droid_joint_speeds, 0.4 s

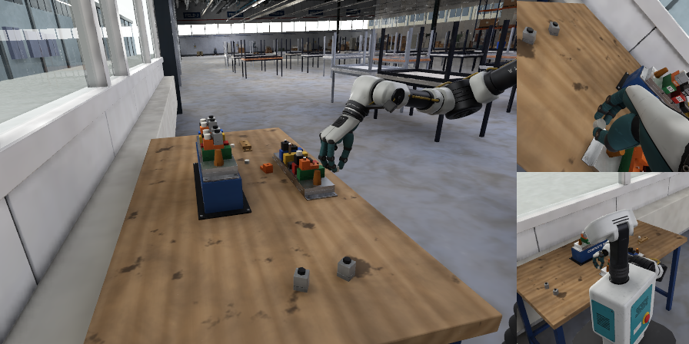R joints 6 54 100 51 -65 7, 471 -477 1003, -1 0 -100, 100 3 -1, 11, tips 15 35 124, 24 61 125, 5 61 125, -10 42 56, -22 42 51. Torso joints 448. Base. Camera 978 214 1327, -34 -86 -37, -92 38 -4

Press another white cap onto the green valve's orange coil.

[0.38, 0.10, -0.69, 0.18, 0.02, -0.29, 1.00, 0.000, 0.000, 0.000, 0.000, 0.000, 0.000, 0.000, 0.000, 0.000, 0.000, 0.000, 0.000, 0.000, 0.000, 0.000, 0.000, 0.000, 0.000, 0.000]
